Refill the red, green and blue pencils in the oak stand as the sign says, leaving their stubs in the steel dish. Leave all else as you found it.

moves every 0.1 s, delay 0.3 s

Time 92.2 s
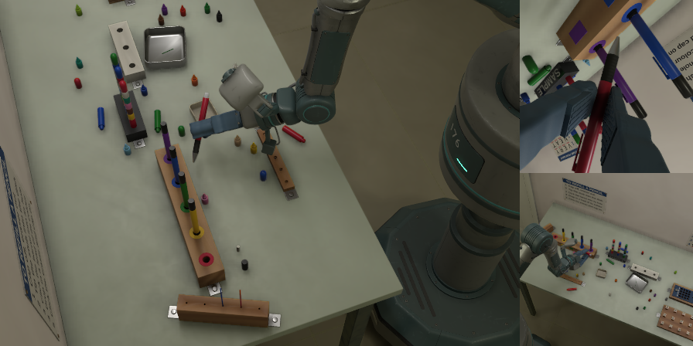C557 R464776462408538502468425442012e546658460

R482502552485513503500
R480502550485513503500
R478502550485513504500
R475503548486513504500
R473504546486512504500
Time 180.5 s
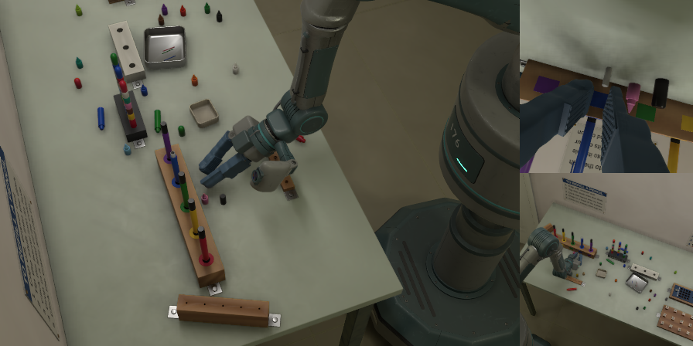C557 R470799443421555472533499406015e540670460

hold
R501499500
R501499500500500500485
hold
hold
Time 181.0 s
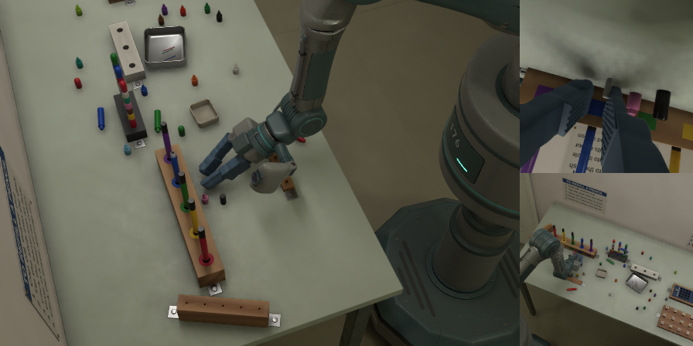C557 R469801443421555472533499405015e539672461

hold
hold
hold
R501494499
R501489499
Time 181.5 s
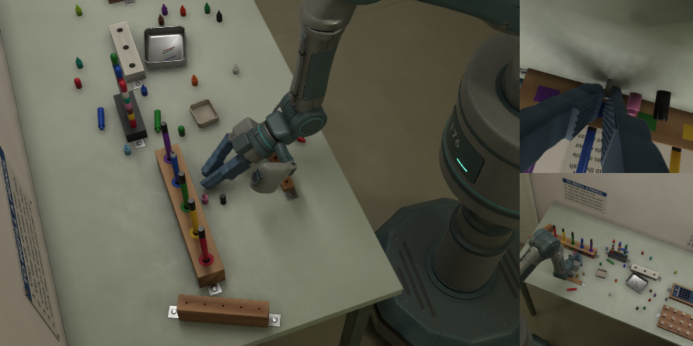C557 R469801443421555472533499405005e539672461

R500482500499500502500
R500476500498500505500
R498463499496501508500
R497453498494501510500
R493445497493500512500
R490444496493500513500
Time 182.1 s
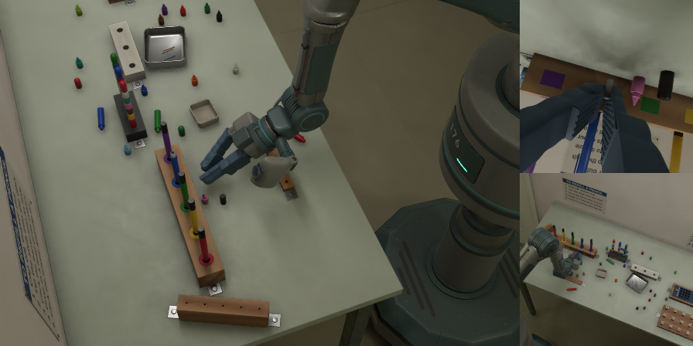C557 R469795443420553472533499405005e541667461

R485448493494500512500
R481456491494500511500
R477469490495500508500
R476481491497500506500
R481492492
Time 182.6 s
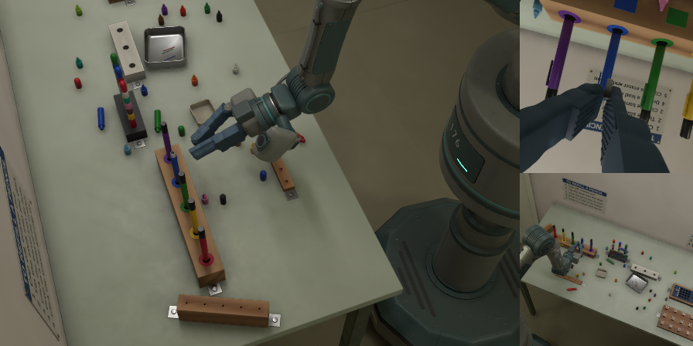C557 R465769442411533468532495405005e548655462

R488498495
R495499498
hold
hold
hold
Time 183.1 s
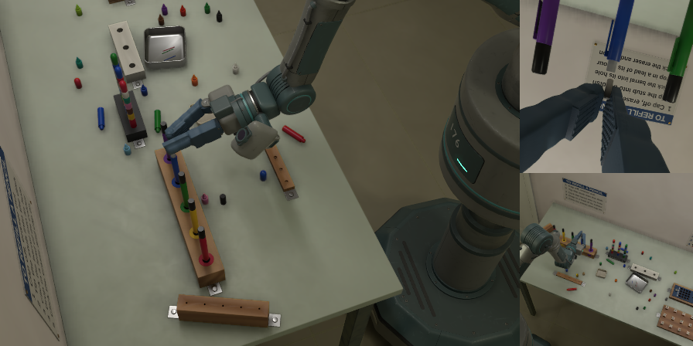C557 R454760438409523467533494406005e547656460

hold
R502501500500500504500
R503502500501500508500
R503503500501501507500
R502501500
R503500500
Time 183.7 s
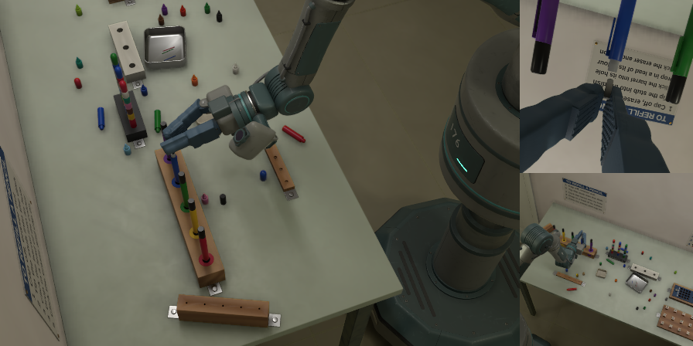C557 R453760438408522467533494406005e547657460

R503500501
R503500501500500499500
R503501500501500497500
R501501499503500492500
R499501498505499487500
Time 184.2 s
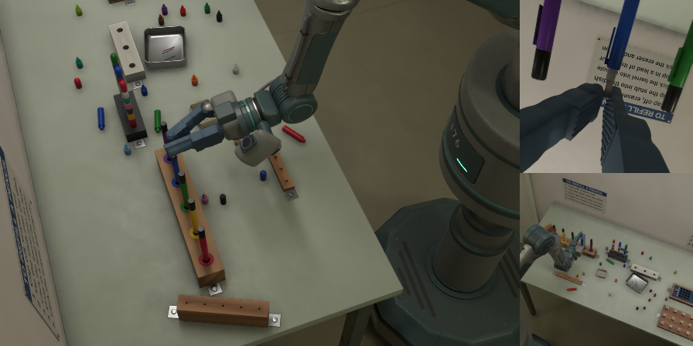C557 R454762438407517468532497405005e545661459

R498501498506499483500
R498501499506500482500
R498501498507500482500
R498501499506500483500
R500500500504500489500
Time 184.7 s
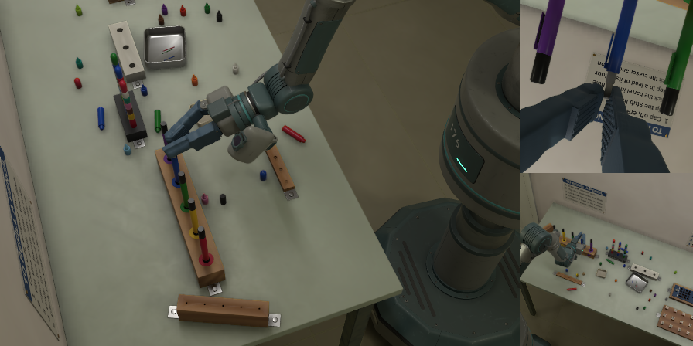C557 R454764438412534468533497406005e549654459

hold
hold
hold
R501500500
R501503500
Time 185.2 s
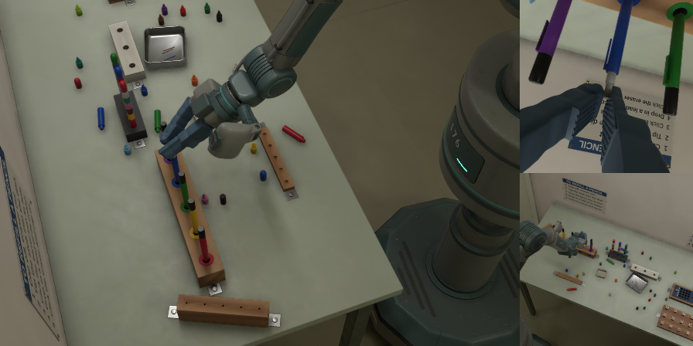C557 R453765438422556472532497405005e554647458

R501504499
R501504499
hold
hold
R502502500
R502500500
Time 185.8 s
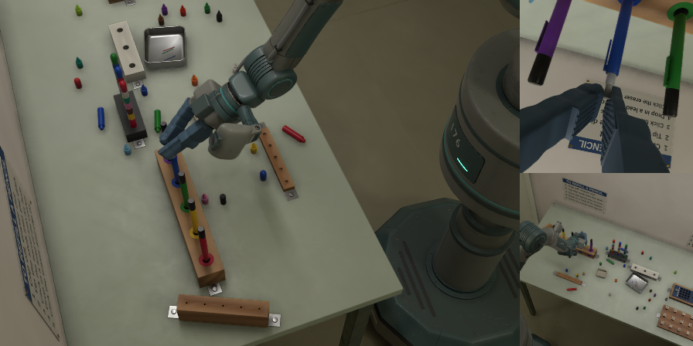C557 R453765437421555472532497405005e553648458

hold
hold
R502501500
R502502500
R502504500
R501506500
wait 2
R502502500
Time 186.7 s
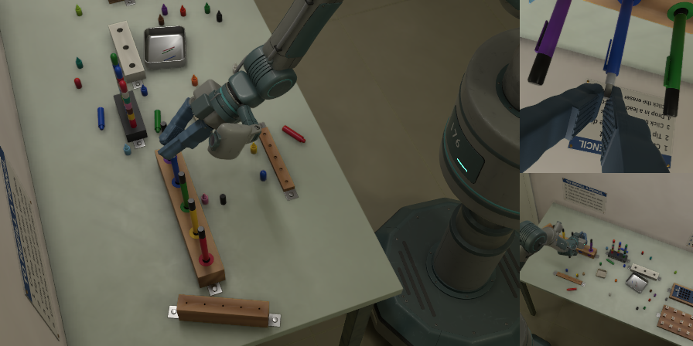C557 R453765437421555472532497405005e553648458

R502500500
R502499499
hold
hold
hold
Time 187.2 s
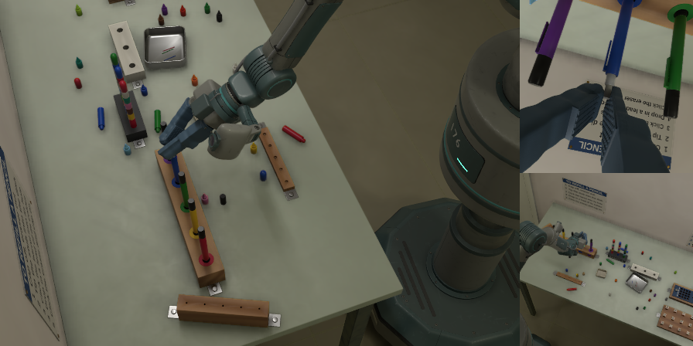C557 R453765438422556472532497405005e553648458

R501499500500500500510
hold
hold
hold
R502498499
R503498498
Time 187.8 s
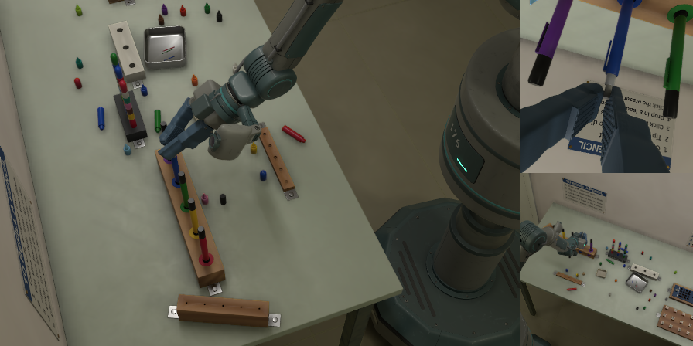C557 R453765438422556472532497405012e553647458

R505497498
R509496500
R515495503
R520495507
R524498506500500500506
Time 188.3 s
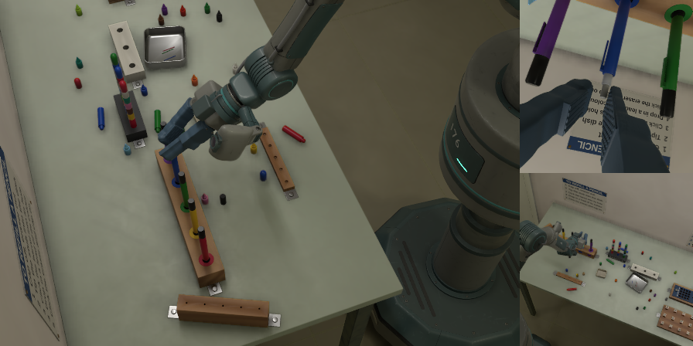C557 R453765437422556472532497405016e553647457

R526504503
R527515495
R528528486501499500500
R527539482
R523544482501500501500
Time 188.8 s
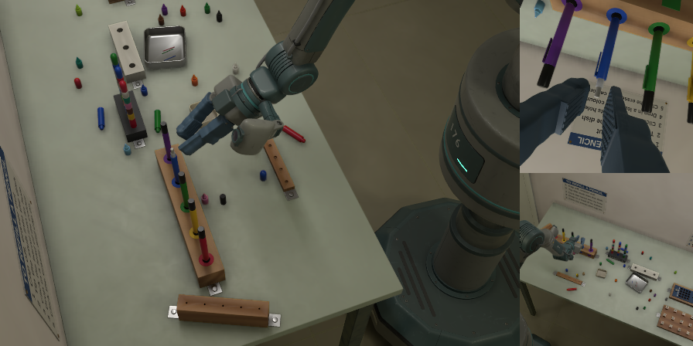C557 R464764439422555472532497405022e557643459

R517544487
R511538492501500500500
R506528497
R503518498
R501510499
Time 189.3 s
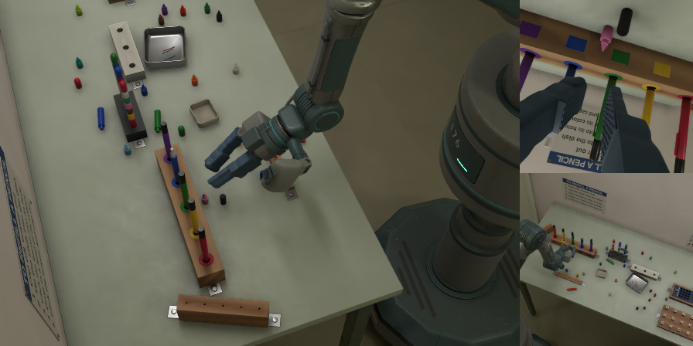C557 R475784432421555473532499405022e548655451

hold
hold
hold
hold
hold
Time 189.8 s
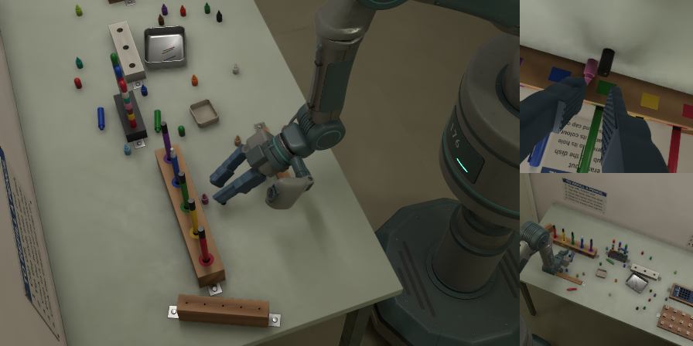C557 R477794431421556473532499405022e544664450

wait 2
R501503501
R501507501
R501511501
R501512501
R501509501
R501506502
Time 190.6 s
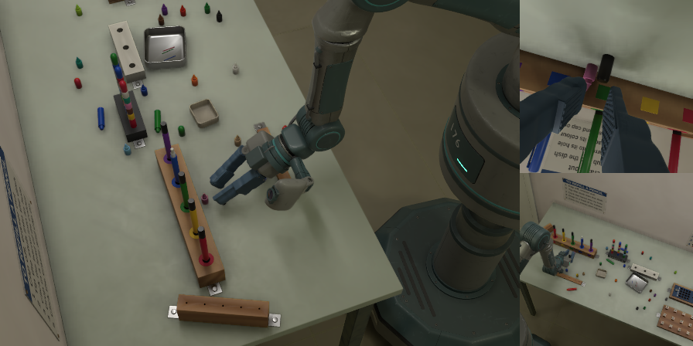C557 R477796431422556473532499405022e543665450

R500502502
R500500502
hold
hold
R501499500500500500478
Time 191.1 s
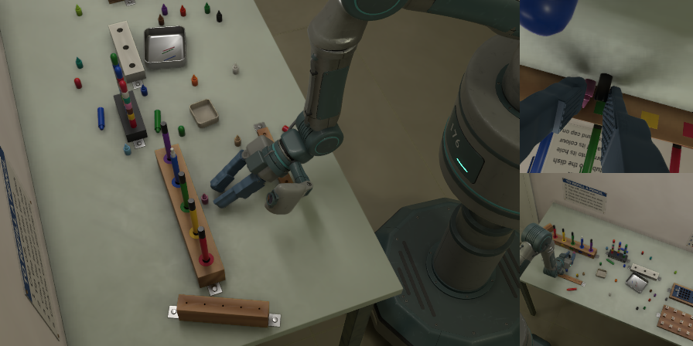C557 R476800432422556473532499405022e541669450

hold
hold
hold
hold
hold
hold
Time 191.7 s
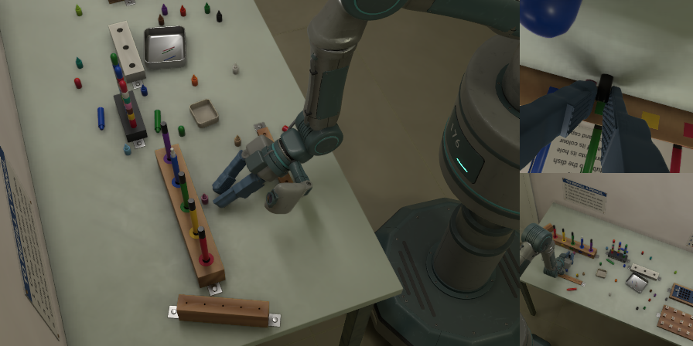C557 R476800432422556473532499405012e541670451

hold
R501494500
R501490500
R500483500500500501500
R500477500
R499467501499500502500
R498458501499500503500
R495451501499500503500
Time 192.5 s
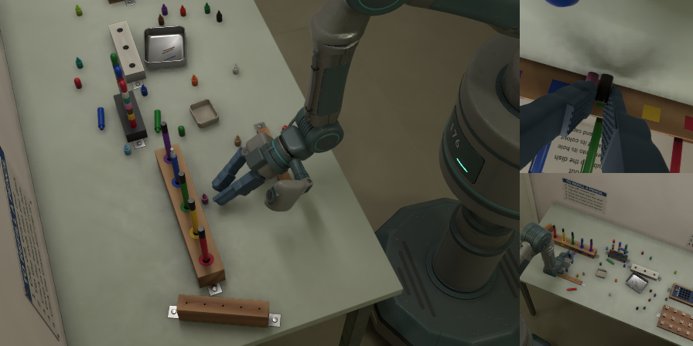C557 R476797432421556473532500405012e542667451

R491448502499500503500
R486448503499500503500
R480452505499500503500
R474461506499500502500
R471472507499500502500
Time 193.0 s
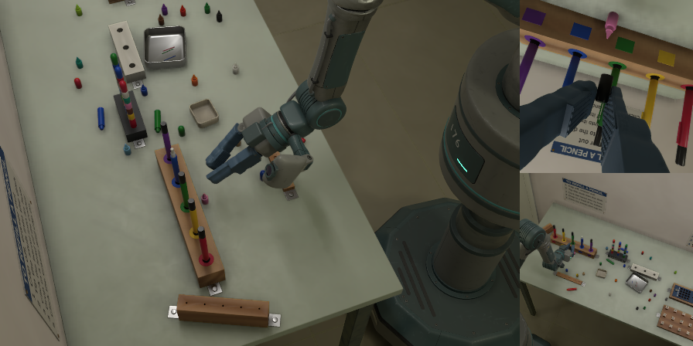C557 R474775432419552472532500405012e552650453

R471483508
R474491507
R481496505
R489499503
R496500501
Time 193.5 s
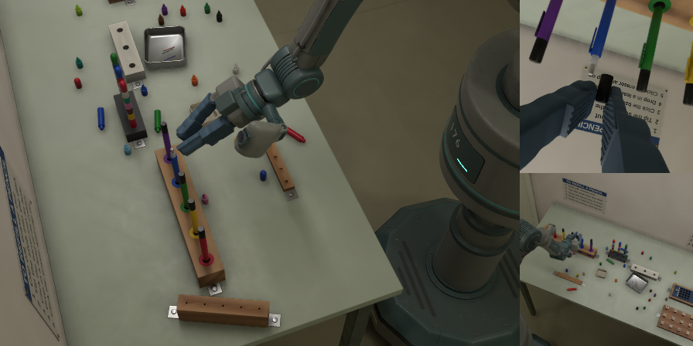C557 R460758436418549471532499405012e558642457

hold
R501498500
R501498500
R501499500
R501502500
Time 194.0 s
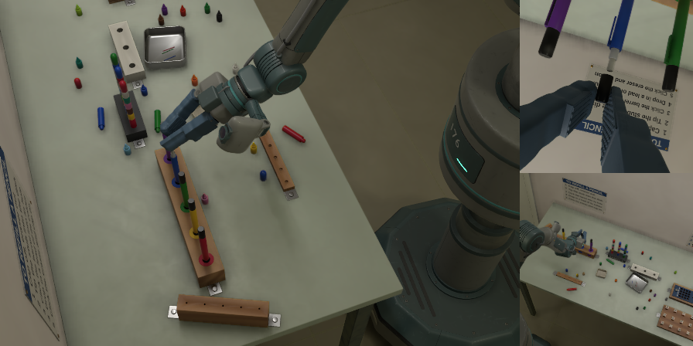C557 R454758437417548471532499405012e556644458

R501505500
R502506500500500501500
R504505500500500502500
R504505500500500502500
R504504500500500502500
R503503500499500503500
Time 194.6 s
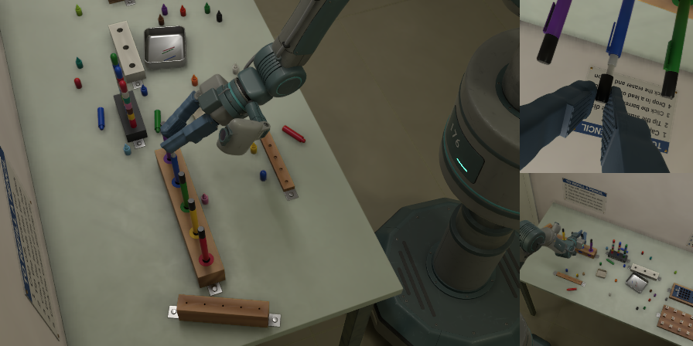C557 R454760438417548471532499405012e555645458

R502501501498500504500
R502500501498500504500
R501500500
R500502498501500498500
R498502498503500494500
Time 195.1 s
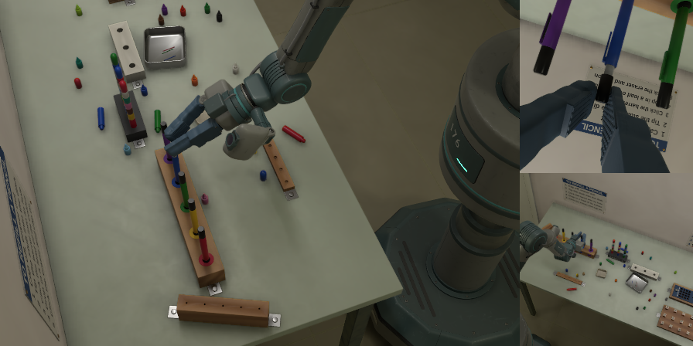C557 R455762438415544471532500405012e553648458

R497502498504500490500
R498502499504500488500
R499501500503500492500
R500499500
hold
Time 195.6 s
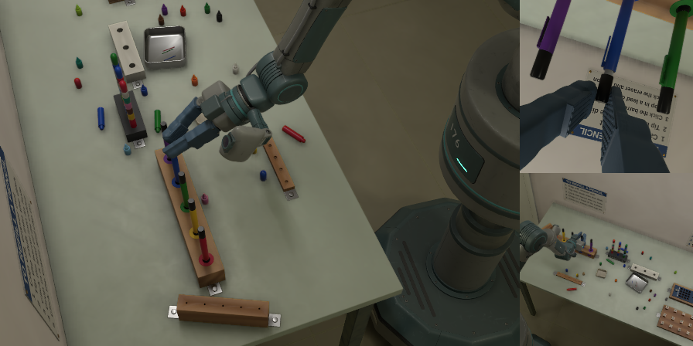C557 R454764437418549472532500405012e553648458

R501498499500500500500
hold
hold
R501502500
R501504500
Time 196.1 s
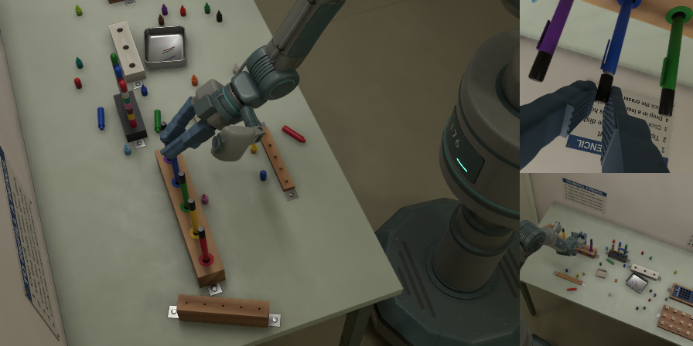C557 R454764437422556473532500405012e554646457

R501505500
R502505500
R502505500
hold
R501502500
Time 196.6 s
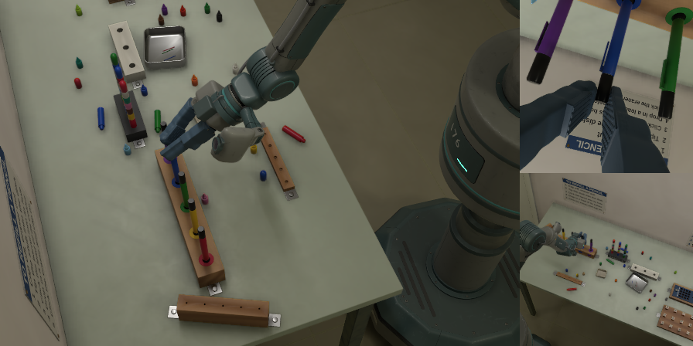C557 R454765437421555473532500405012e553647457

R501499500
hold
hold
R502498500
hold
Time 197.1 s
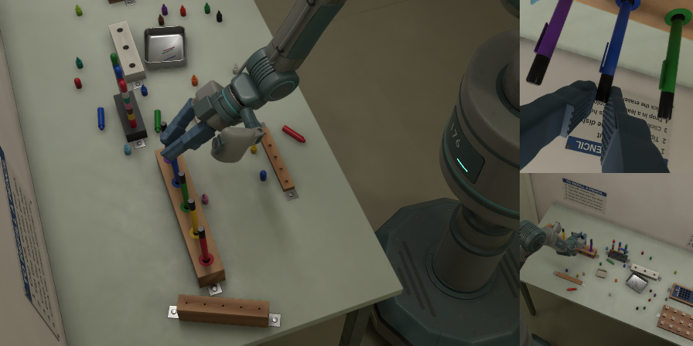C557 R454765437422556473532500405012e553647457

hold
hold
R501498500500500500510
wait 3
R501499500
hold
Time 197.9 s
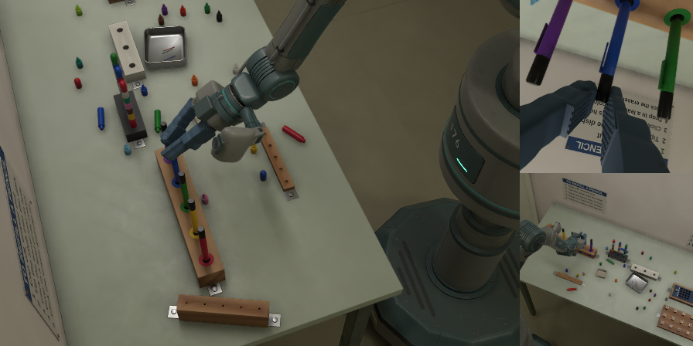C557 R454765437422556473532499405014e554647457

hold
R503498498
R506497498
R509496499
R514496503
R520495506
R526492509
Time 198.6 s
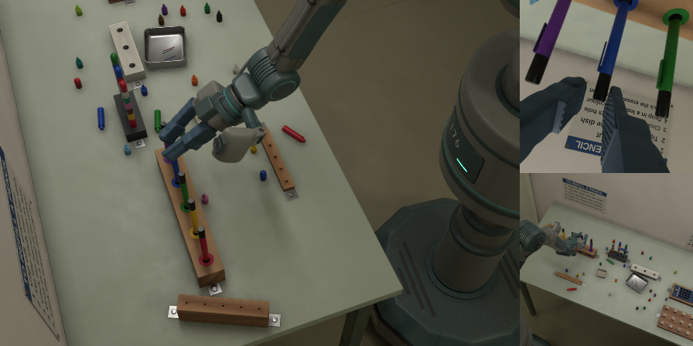C557 R455765437422556473532499405022e554646457

R530488511
R533485513500500500540
R535482514500500500540
R533481514500500500540
R528483512500500500540
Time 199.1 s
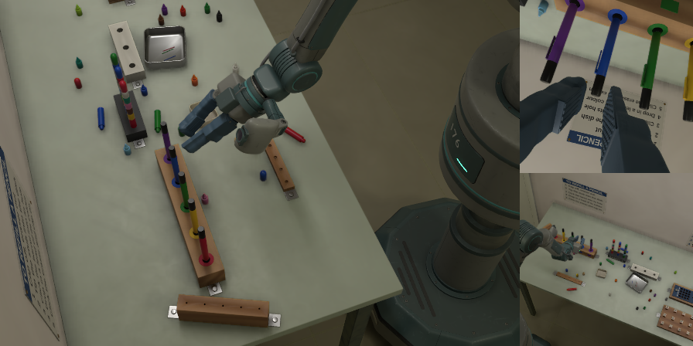C557 R465762440421556473532500405022e559640459

R520487508500500500536
R513491504
R507495502
R504497501
hold
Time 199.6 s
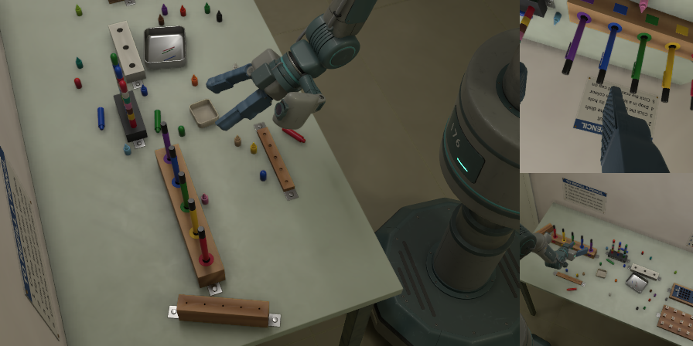C557 R481754446421555473532500405084e570630463

hold
hold
hold
hold
hold
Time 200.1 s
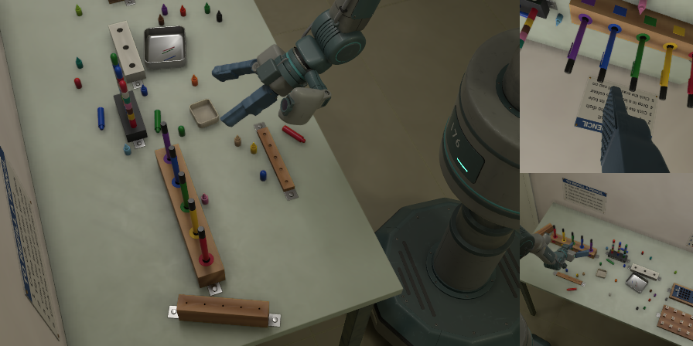C557 R482752447421556473532499405090e571629463

hold
hold
hold
hold
hold
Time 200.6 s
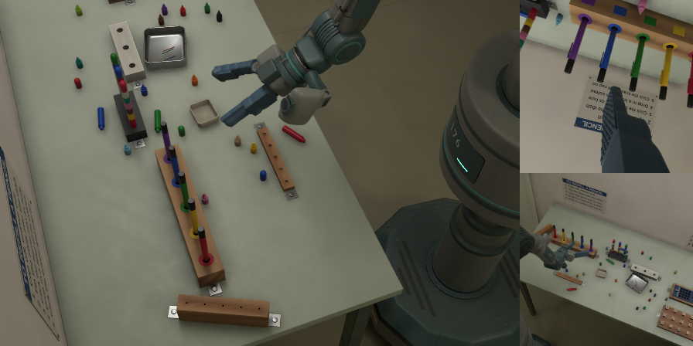C557 R482752447421556473532500405090e571629463

done
